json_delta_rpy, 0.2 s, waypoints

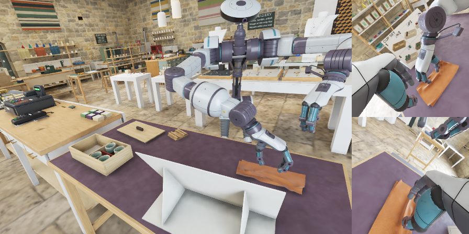R 787 86 907, 1 1 -100, 34 94 1, 50, tips 21 23 153, 30 93 154, 6 93 155. L 753 214 1074, 0 0 -100, -77 64 0, 26, tips 21 -35 153, 30 -80 155, 6 -81 154. Base. Camera 1463 -105 1421, -88 -26 -39, -24 97 -11

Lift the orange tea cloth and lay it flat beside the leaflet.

{"right": {"position": {"x": -4.5, "y": 1.6, "z": -16.0}, "rotation": {"roll": 0.0, "pitch": 0.0, "yaw": 0.3}, "thumb": {"thumb_x": 0.2, "thumb_y": 0.5, "thumb_z": 0.0}, "index": {"index_x": 0.0, "index_y": -0.8, "index_z": 0.0}, "middle": {"middle_x": 0.0, "middle_y": 0.1, "middle_z": 0.0}}, "left": {"position": {"x": 0.0, "y": 0.0, "z": -0.1}, "thumb": {"thumb_x": 0.0, "thumb_y": 0.2, "thumb_z": -0.2}, "middle": {"middle_x": -0.2, "middle_y": 0.0, "middle_z": 0.6}}, "base": {"forward": -0.1, "left": 0.0, "turn_left": 0.0}}
